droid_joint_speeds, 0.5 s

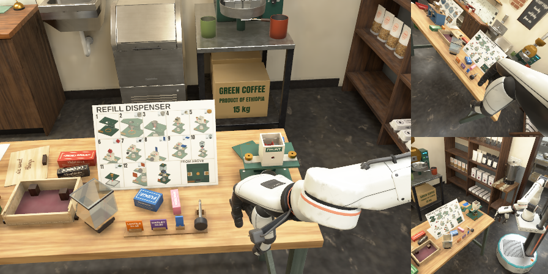R joints -53 -3 111 -63 68 69, 476 343 289, 10 4 -99, 97 -22 9, 33, tips 21 29 177, 22 104 178, 9 62 105, -14 57 94, -30 55 85. Torso joints 531. Base. Camera 126 718 940, 63 -48 -61, -63 -78 -3

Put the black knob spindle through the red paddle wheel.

[0.12, 0.31, -0.18, -0.05, 0.23, 0.73, 0.76, 0.000, 0.000, 0.000, 0.000, 0.000, 0.000, 0.000, 0.000, 0.000, 0.000, 0.000, 0.000, 0.000, 0.000, 0.000, 0.000, 0.000, -0.001, 0.001]
